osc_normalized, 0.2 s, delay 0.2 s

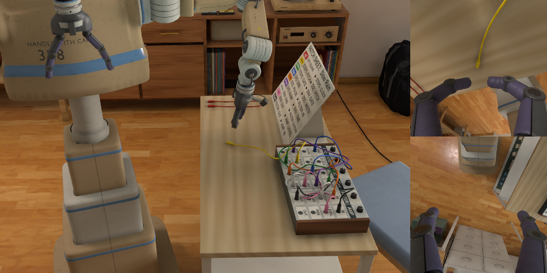R 284 11 1239, 0 0 -100, 0 100 0, 126, tips 0 -74 146, 0 74 147. L 73 510 858, -19 -7 -98, 77 -63 -10, 23, tips 0 21 130, 0 -19 130. Base. Camera 1353 28 1732, -79 22 -57, 28 96 -2

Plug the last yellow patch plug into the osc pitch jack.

[0.000, 0.000, 0.000, 0.000, 0.000, 0.000, -1.00, 0.000, 0.000, 0.000, 0.000, 0.000, 0.000, -0.071, -0.054, -0.120, -0.130, 0.059, -0.086, 0.76, 0.000, -0.003, -0.005, 0.000, 0.028, -0.013, 0.000, 0.000, 0.000]
